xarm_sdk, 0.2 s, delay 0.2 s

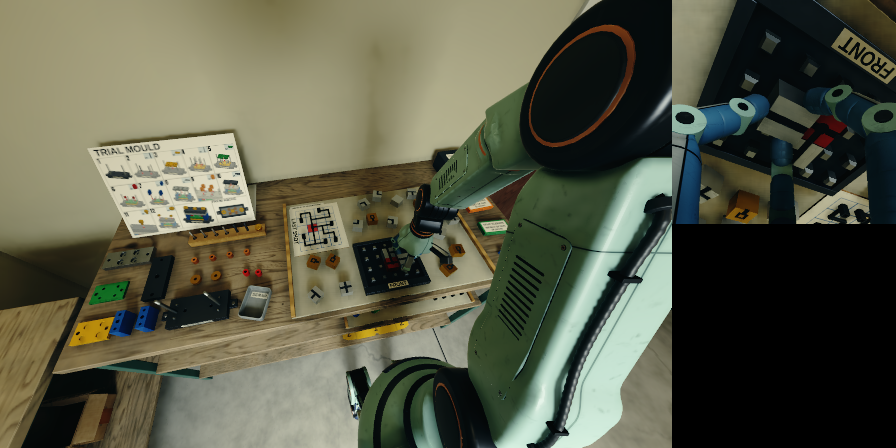R 332 -69 60, 0 3 -100, -2 100 3, 31, tips 0 -21 145, 23 11 146, -22 11 147. Base. Camera 44 197 682, 58 -11 -80, -18 -98 0
arm.set_servo_cartesian([332.3, -68.8, 60.4, 178.4, 0.1, -178.6])
arm.set_gripper_position(188)
arm.move_thumb(0.0, -20.7, 145.2)
arm.move_index(23.2, 11.0, 146.4)
arm.move_middle(-22.5, 10.6, 146.6)
base.move(0.0, 0.0, 0.0)

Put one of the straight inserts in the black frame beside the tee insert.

arm.set_servo_cartesian([332.3, -69.2, 59.4, 178.4, 0.2, -178.6])
arm.set_gripper_position(303)
arm.move_thumb(0.0, -33.8, 146.3)
arm.move_index(32.7, 17.9, 146.7)
arm.move_middle(-32.0, 17.5, 146.9)
base.move(-0.2, 0.1, 0.0)
